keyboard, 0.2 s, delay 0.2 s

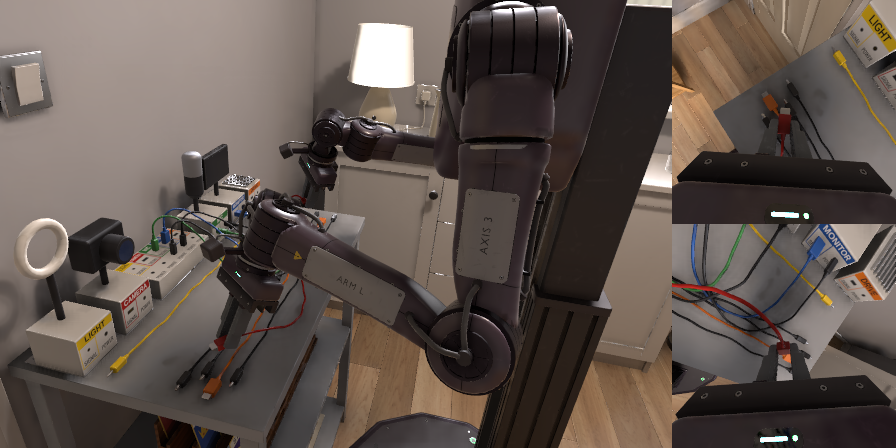R -46 473 1054, -22 94 25, -41 -32 85, 17. L -146 500 578, -33 91 -26, -61 0 79, 17. Base. Camera 567, 2 45 89, 100 -5 0

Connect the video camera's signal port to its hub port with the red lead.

R> a37 r5 s42 k4 e5 j6 x17 L> a15 r3 w9 e8 x17
